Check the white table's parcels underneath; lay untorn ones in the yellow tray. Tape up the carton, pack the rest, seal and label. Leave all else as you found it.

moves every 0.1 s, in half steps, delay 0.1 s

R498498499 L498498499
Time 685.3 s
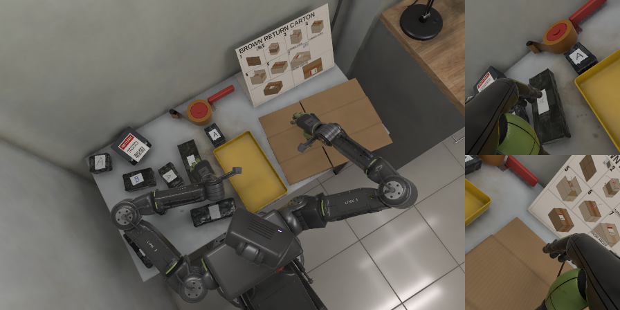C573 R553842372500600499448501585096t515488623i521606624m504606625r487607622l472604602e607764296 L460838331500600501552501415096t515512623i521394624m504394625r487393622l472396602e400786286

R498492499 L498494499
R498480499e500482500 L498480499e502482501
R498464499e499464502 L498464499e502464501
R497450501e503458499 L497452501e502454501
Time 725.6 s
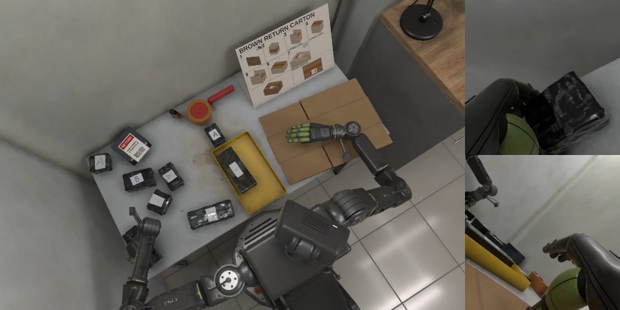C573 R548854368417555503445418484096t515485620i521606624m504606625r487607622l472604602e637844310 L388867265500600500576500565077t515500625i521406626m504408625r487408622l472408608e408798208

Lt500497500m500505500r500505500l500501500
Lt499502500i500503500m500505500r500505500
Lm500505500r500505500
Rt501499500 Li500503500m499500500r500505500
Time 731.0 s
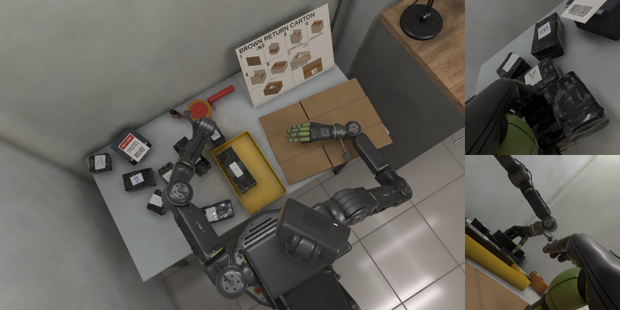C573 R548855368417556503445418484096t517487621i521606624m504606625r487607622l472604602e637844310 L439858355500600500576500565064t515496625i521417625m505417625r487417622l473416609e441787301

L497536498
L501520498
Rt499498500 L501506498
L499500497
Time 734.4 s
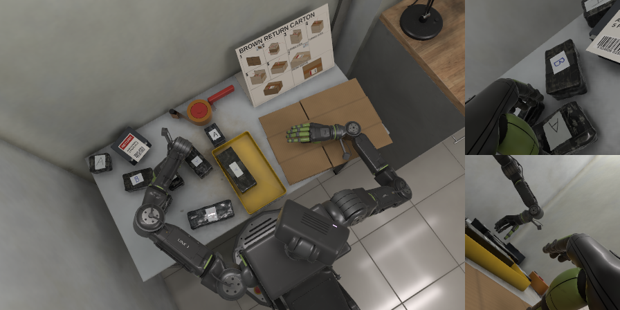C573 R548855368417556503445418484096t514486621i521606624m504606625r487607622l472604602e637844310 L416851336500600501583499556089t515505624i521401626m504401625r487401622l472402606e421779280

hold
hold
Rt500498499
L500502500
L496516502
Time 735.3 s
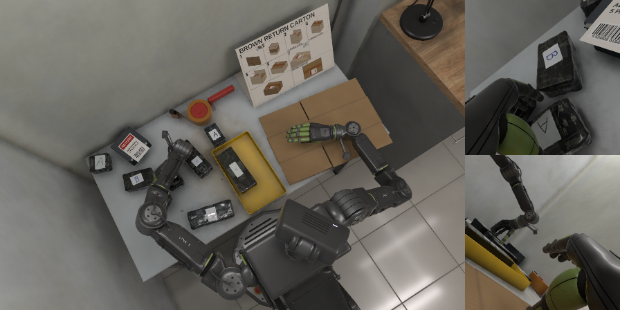C573 R548855368417555503445418484096t515487621i521606624m504606625r487607622l472604602e637844310 L414860336500600500582500557089t515505624i521401626m504401625r487401622l472402606e421783282

L499534497
L499520497
hold
hold
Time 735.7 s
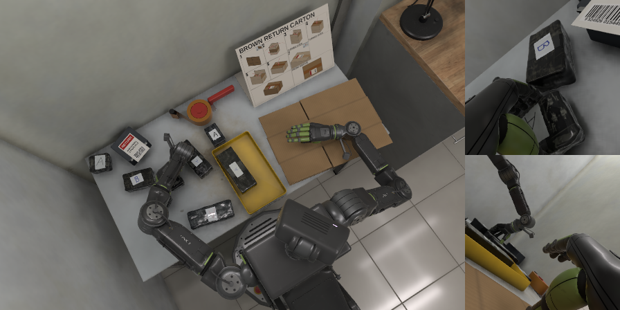C573 R548855368417555503445418484096t515487621i521606624m504606625r487607622l472604602e637844310 L414866336500600500582500557089t515505624i521401626m504401625r487401622l472402606e421787283

hold
Lt500495500i500504500m500506501r500505500l500505502
hold
Lt500495500l500505502
Lt500502500i500503500m500505500r500505500l500506501
Li500503500l500505501
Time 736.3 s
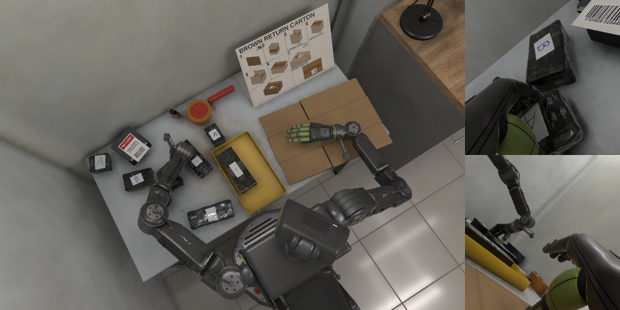C573 R548855368417555503445418484096t515487621i521606624m504606625r487607622l472604602e637844310 L414866336500600500582500557079t515500624i521405626m504407626r487406622l473410609e421787283

Li500503500m500504500r500505500l499502500
Li500503500m500505500r500505500l499495499
Li500503499r500505500
Li500503499m500505499r500505500
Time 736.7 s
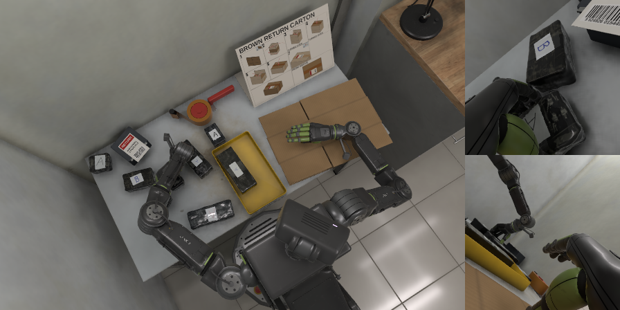C573 R548855368417555503445418484096t515487621i521606624m504606625r487607622l472604602e637844310 L414866336500600500582500557078t515504624i521409626m504413626r487412622l473414610e421787283

Li500504500m499505500r500505500
Li500506500m499505500r500505500
Li500506500m500505500r500505500
Li500505500m500505500r500505500
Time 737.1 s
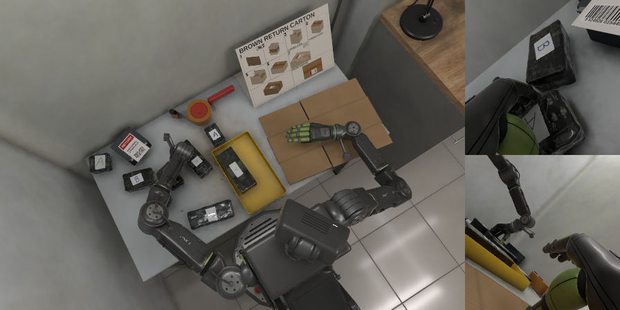C573 R548855368417555503445418484096t515487621i521606624m504606625r487607622l472604602e637844310 L414866336500600500582500557072t515504624i521415625m504419625r487418622l473411609e421787283

Li500505500m500505500r500505500
Li500505500m500501500r500505500
Li500505500m500499500r500501500
Li500505500r500499500
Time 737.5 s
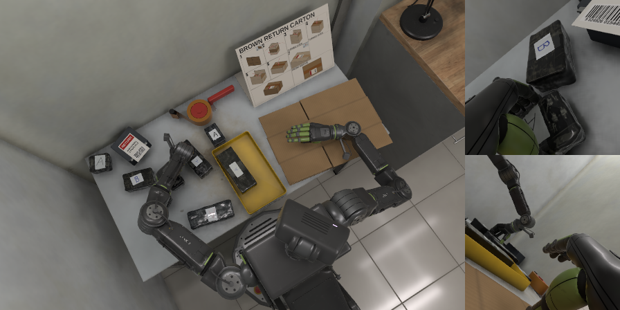C573 R548855368417555503445418484096t515487621i521606624m504606625r487607622l472604602e637844310 L414866336500600500582500557068t515505624i521422625m504422626r487423622l473411609e421787283

Lt500493501i500502500m500502499r500501500
Lt500478502i500509499m500507499r500503499
Lt501464500i500516497m500510498r500505499l500499500
L498490499t501463498i500519496m500511498r500506499
L498474499t501466497i500522495m501513496
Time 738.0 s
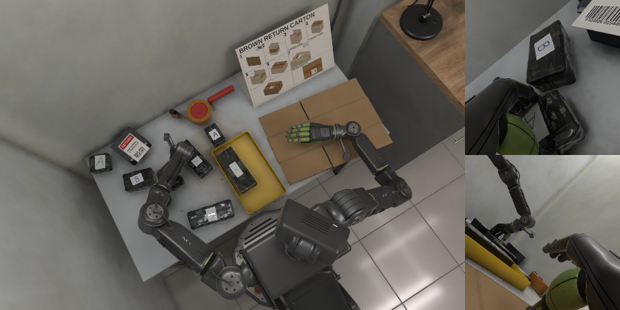C573 R548855368417555503445418484096t515487621i521606624m504606625r487607622l472604602e637844310 L414866336500600500582500557060t516497625i521422625m504422626r487422622l472411609e421787283

L500448500501500498500t500468497m501514496r501507499l500501500
L503426499501500494500e493458480
L510420499507500481500e488454472
L520426502513500466500l500502500
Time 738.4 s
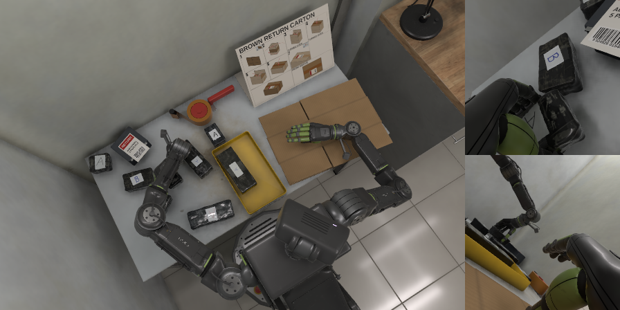C573 R548855368417556503445418484096t515487621i521606624m504606625r487607622l472604602e637844310 L415854337504600502582496557059t516496625i521422625m504422625r488422622l472412609e420782281

L526434504518500455500
L528440503520500447500
L530442504521500445500
L532444505521500445500l500501500
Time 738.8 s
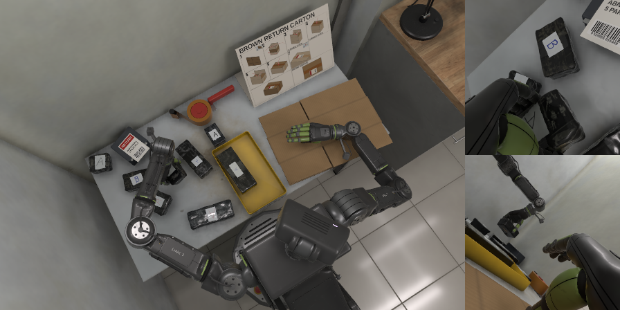C573 R548855368417555503445418484096t515486621i521606624m504606625r487607622l472604602e637844310 L422840338538591515574460554059t516496625i521422625m504422625r488422622l473414609e415777271

L527452505520498451500
L520464502515498463500
L512478500509500477500t499469497l500501500
L505490499
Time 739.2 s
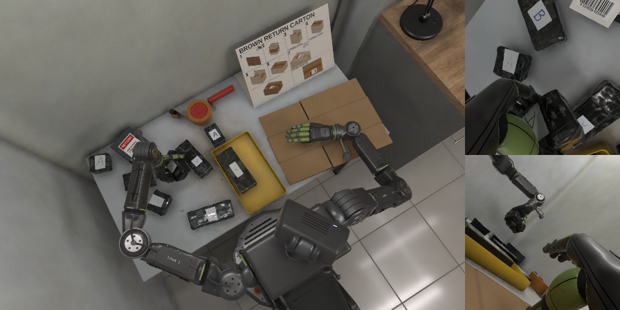C573 R548855368417556503445418484096t515486621i521606624m504606625r487607622l472604602e637844310 L429830340564572526557432547059t516496625i521422625m504422625r488422622l473415609e411779263

hold
Rt500498499
hold
L498502499500500504500
L494510499495500513500
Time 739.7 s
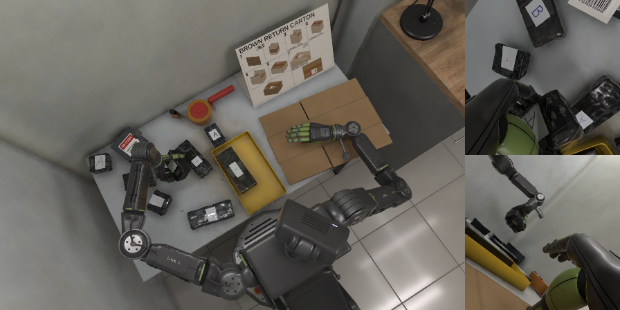C573 R548855368417556503445418484096t515486621i521606624m504606625r487607622l472604602e637844310 L429829340566571526556431547059t516496625i521422625m504422625r488422622l473416609e411780262

L488522497489500526500e512486523
L482536499484500539500e518482532
L479542499482500550500e522488541
L478544498480500553500e527492549
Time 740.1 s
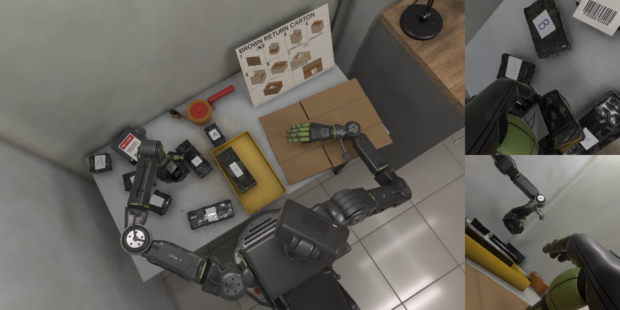C573 R548855368417555503445418484096t515486620i521606624m504606625r487607622l472604602e637844310 L426835339551583520567446551059t516496625i521422625m504422625r488422622l473416609e413778267

L479546497479500551500e531496553
L479550497480500549500
L482556499483500544500
Rt500498499 L487564499489502531500
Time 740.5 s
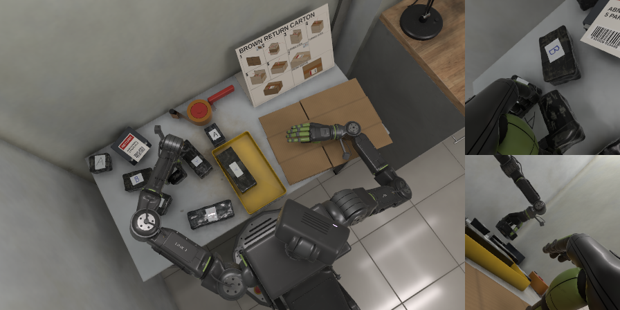C573 R548855368417555503445418484096t515487621i521606624m504606625r487607622l472604602e637844310 L420847339516599506581484557059t516496625i521422625m504422625r488422622l473416609e419777278

L492566498494500518500
L498562496
L499550497e506524513
L499532497
